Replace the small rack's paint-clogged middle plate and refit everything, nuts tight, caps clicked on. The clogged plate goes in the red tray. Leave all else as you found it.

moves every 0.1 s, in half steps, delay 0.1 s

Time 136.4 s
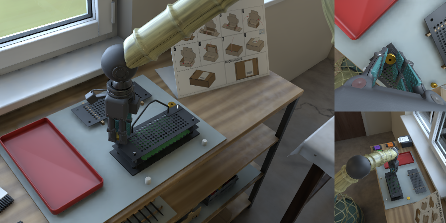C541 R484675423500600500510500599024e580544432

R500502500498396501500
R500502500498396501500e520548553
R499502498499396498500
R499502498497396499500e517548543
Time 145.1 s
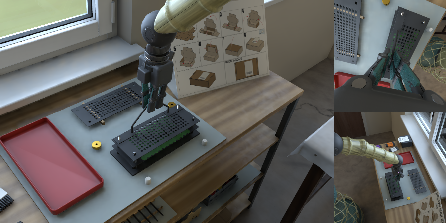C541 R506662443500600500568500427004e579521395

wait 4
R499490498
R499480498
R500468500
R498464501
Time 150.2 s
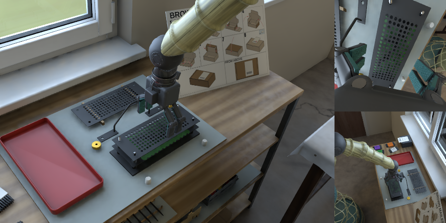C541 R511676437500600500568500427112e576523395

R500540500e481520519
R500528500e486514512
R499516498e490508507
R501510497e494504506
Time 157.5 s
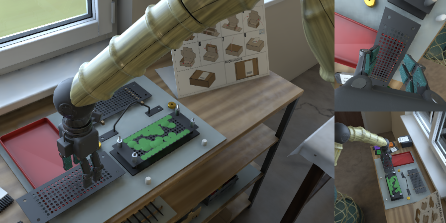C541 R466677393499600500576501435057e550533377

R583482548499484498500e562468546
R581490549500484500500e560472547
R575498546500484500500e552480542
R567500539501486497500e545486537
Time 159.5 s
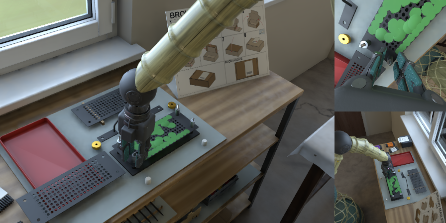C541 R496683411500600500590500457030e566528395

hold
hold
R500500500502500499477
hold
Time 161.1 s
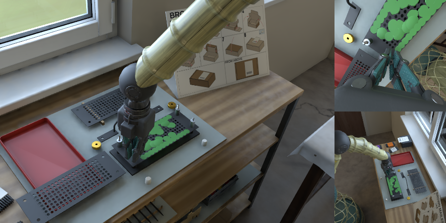C541 R496678411500600500590500457008e569526395

R538456491e548468488
R568498483e540474490
R577540483e516490496
R567566484e489508504
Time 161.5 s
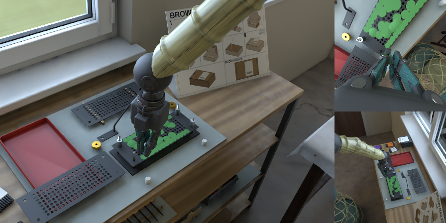C541 R506672409499600500590501457008e579520392

R540574490e466520509
R519568497e456528510
R506552499e461526508
R504536498e471520505
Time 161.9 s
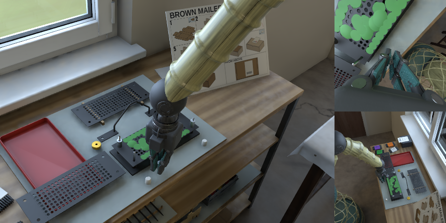C541 R514687407500600500590500457008e573523394

R502520499e483512502
R500512500e489508501
Re496504500
hold
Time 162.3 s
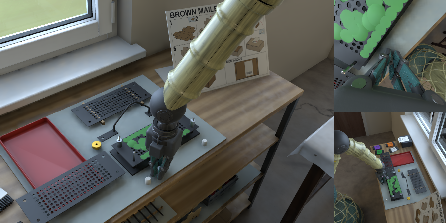C541 R514691407500600500590500457008e569526394

R499500498
hold
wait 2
R500500500500500500522
hold
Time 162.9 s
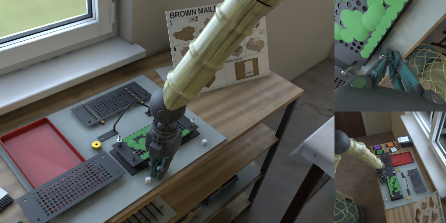C541 R514691407500600500590500457008e569526394

hold
hold
hold
hold
R500484500
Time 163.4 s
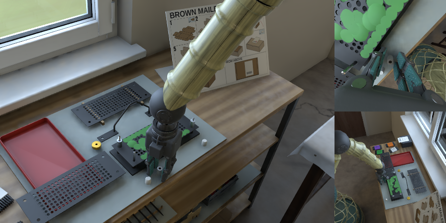C541 R514691407500600500590500457030e569526394

R502466499
R501446497
R497436499e549470494
R475434513e542478502
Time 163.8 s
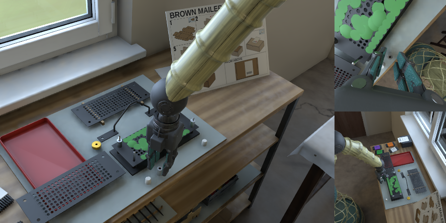C541 R514683407500600500590500457030e574523393

R451440527e521492509
R426456540e494510519
R412474548e470526525
R410490549e458536527
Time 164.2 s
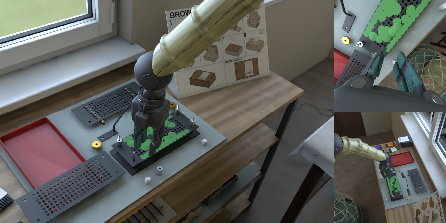C541 R502671414500600500590500457030e579520395

R417500545e455538527
R437508534
R458512523
R481508511
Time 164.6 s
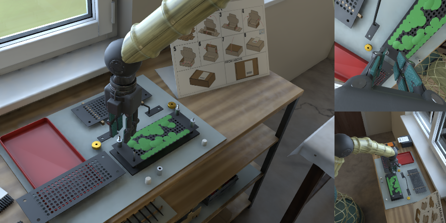C541 R486672423501600500590499457030e570528400

R495502503
hold
hold
R500504500
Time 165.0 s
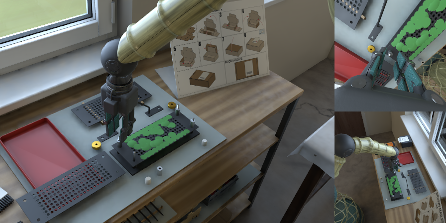C541 R484672423500600500590500457030e568530401

R499510503
R499528503
R500544500
R500542500
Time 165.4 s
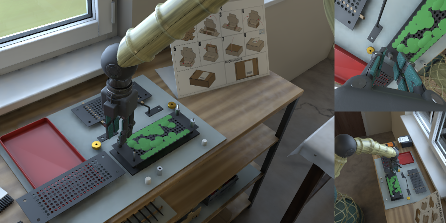C541 R484677424500600500590500457030e566531402

R500532500
R502518499
R502510499
R500504500
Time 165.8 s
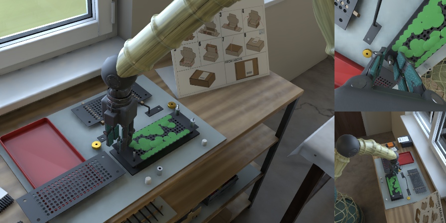C541 R484683424500600500590500457030e562535402

hold
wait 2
R499500498500500500477
hold
hold
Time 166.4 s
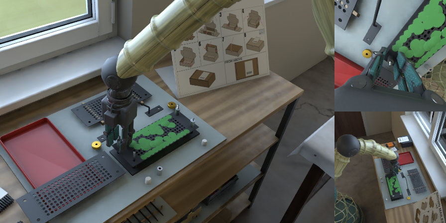C541 R484683424500600500590500457028e562535402

hold
R500500500500500500497
hold
hold
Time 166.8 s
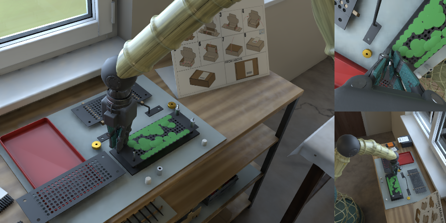C541 R484683424500600500590500457009e562535402

hold
R500484500
R500468500e521486500
R502456499e527480499
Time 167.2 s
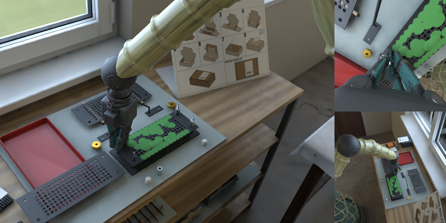C541 R484682424500600500590500457008e562535402

R502450499
R499448498
R505450497
R534468491
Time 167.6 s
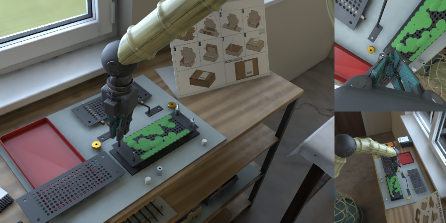C541 R484672424500600500590500457008e568530401

R566488483e546468493
R585504476e551468493
R592512477e550470491
R592524477e541478491
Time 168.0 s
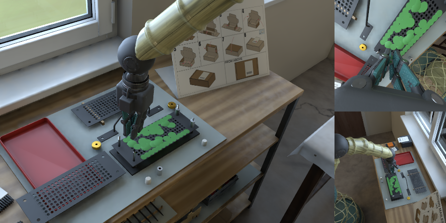C541 R496668421500600500590500457008e577523399

R588534477e528484494
R578548480e508494498
R565558485e490506503
R542562489e473516508
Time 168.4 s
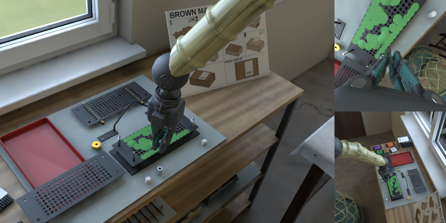C541 R515676416499600500590501457008e584519397

R521558493e462522509
R508546498e464522508
R502534499e472520506
R500522500e481514503
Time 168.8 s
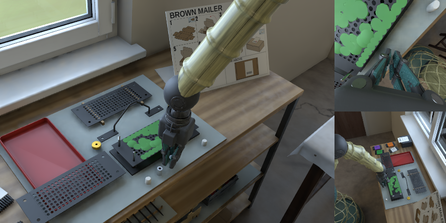C541 R522688414500600500590500457008e577524399

R500512500e489508501
Re496504500
R500502500
hold
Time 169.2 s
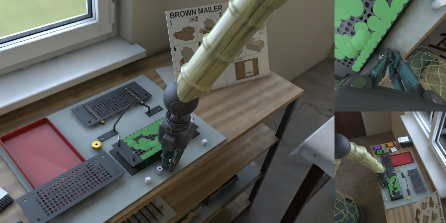C541 R522691414500600500590500457008e574525400

hold
R500500500
hold
hold
hold
R500500500500500500522
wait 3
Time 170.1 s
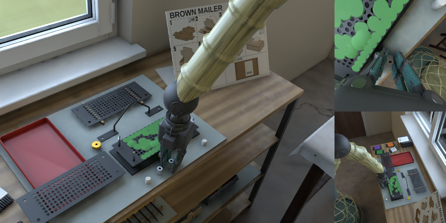C541 R522691415500600500590500457031e574525400

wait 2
R499494498
R499486498
R501476497
R503468501
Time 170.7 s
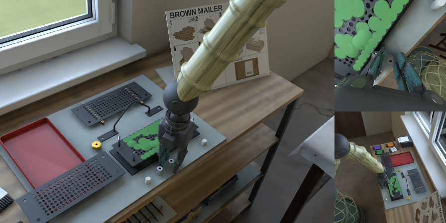C541 R522690414500600500590500457030e575525399

R507456512
R513448527
R521448552
R532458576e568488538
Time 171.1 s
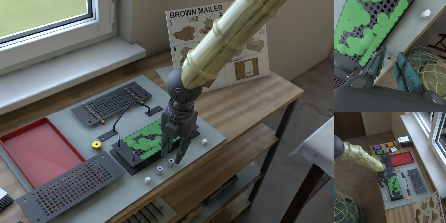C541 R523681417500600500590500457030e584520399

R540470590e567498548
R542480593e557504546
R538490586502502499500e545508541
R533496578502502499500
